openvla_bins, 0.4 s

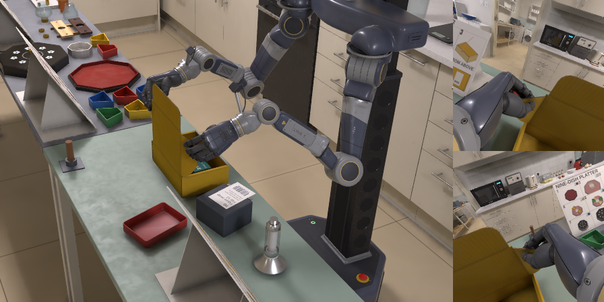R -235 -147 1973, -22 90 -39, -98 -21 7, 0, tips 14 37 124, 21 50 125, 4 53 124, -13 54 122, -28 61 109. L -106 -16 1771, -79 31 52, 40 -37 84, 0, tips 15 -37 124, 21 -50 125, 4 -53 124, -13 -52 123, -28 -55 109. Base. Camera 1118, 2 -85 -53

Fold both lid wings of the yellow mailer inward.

139 130 125 117 180 122 0 128 128 128 128 128 128 128 128 128 128 128 128 128 128 128 132 122 137 161 99 98 0 128 128 128 128 129 128 128 128 128 128 128 128 128 128 128 128 128 128
